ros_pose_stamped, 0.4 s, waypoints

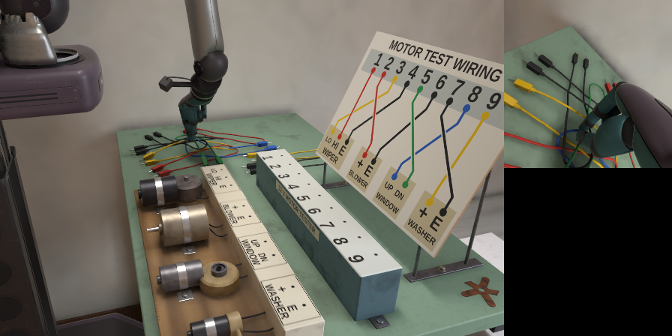R 363 164 59, 0 0 -100, -17 99 0, 0, tips 16 38 124, 17 50 125, 6 45 63, -10 41 57, -22 41 52. Base. Camera 148 -930 489, 30 85 -43, 94 -33 0
pose: {position: {x: 0.3627, y: 0.1639, z: 0.0591}, orientation: {x: -0.086, y: 0.996, z: -0.002, w: 0.001}}
gripper: {position: 0.0000}
thumb: {thumb_x: 0.0159, thumb_y: 0.0375, thumb_z: 0.1243}
index: {index_x: 0.0168, index_y: 0.0499, index_z: 0.1252}
middle: {middle_x: 0.0063, middle_y: 0.0446, middle_z: 0.0632}
ring: {ring_x: -0.0098, ring_y: 0.0411, ring_z: 0.0572}
little: {little_x: -0.0215, little_y: 0.0411, little_z: 0.0517}
base: {forward: 0.0000, left: 0.0000, turn_left: 0.000}

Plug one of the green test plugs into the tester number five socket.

pose: {position: {x: 0.3660, y: 0.1518, z: 0.1191}, orientation: {x: -0.065, y: 0.998, z: -0.002, w: 0.001}}
thumb: {thumb_x: 0.0169, thumb_y: 0.0554, thumb_z: 0.1174}
index: {index_x: 0.0204, index_y: 0.0317, index_z: 0.1168}
middle: {middle_x: 0.0063, middle_y: 0.0445, middle_z: 0.0631}
ring: {ring_x: -0.0100, ring_y: 0.0423, ring_z: 0.0560}
little: {little_x: -0.0214, little_y: 0.0417, little_z: 0.0510}
base: {forward: -0.0001, left: -0.0002, turn_left: 0.000}
